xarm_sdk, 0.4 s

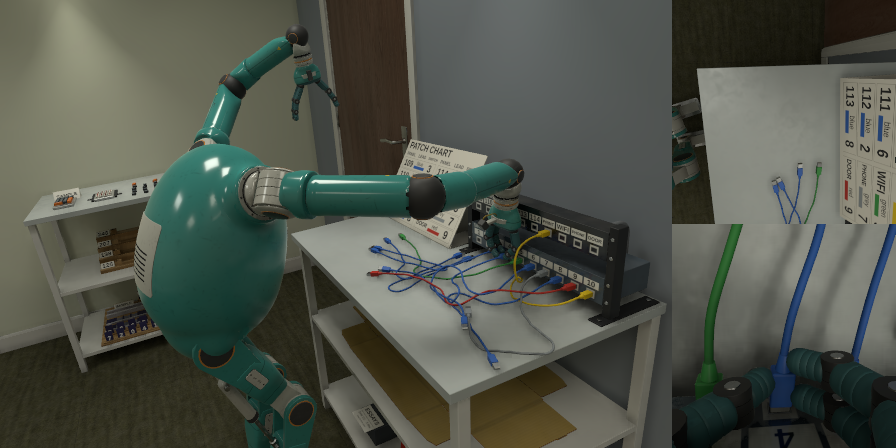R 587 -445 857, 11 14 -98, 8 99 15, 7, tips 0 -14 144, 12 10 146, -12 11 145. L 457 206 1234, 17 5 -98, 95 -27 15, 126, tips 0 75 145, 12 -74 147, -12 -74 147. Base. Camera -367 -1173 1413, 49 80 -35, 82 -56 -11
right.set_servo_cartesian([587.4, -445.2, 857.4, 171.5, 5.6, 174.3])
right.set_gripper_position(47)
right.move_thumb(0.0, -13.7, 144.3)
right.move_index(11.5, 9.7, 145.5)
right.move_middle(-11.5, 11.0, 145.4)
left.set_servo_cartesian([456.9, 206.1, 1234.2, 171.1, -5.6, 74.7])
left.set_gripper_position(850)
left.move_thumb(0.0, 75.1, 145.4)
left.move_index(11.5, -74.0, 146.6)
left.move_middle(-11.5, -74.0, 146.6)
base.move(0.0, 0.0, 0.0)

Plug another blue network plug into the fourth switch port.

right.set_servo_cartesian([600.7, -447.7, 857.7, 171.5, 5.7, 174.3])
right.set_gripper_position(0)
right.move_thumb(0.0, 16.3, 126.6)
right.move_index(11.5, -14.0, 132.8)
right.move_middle(-11.5, -12.9, 133.0)
left.set_servo_cartesian([456.8, 206.1, 1234.2, 171.1, -5.6, 74.7])
base.move(-0.2, 0.0, 0.0)
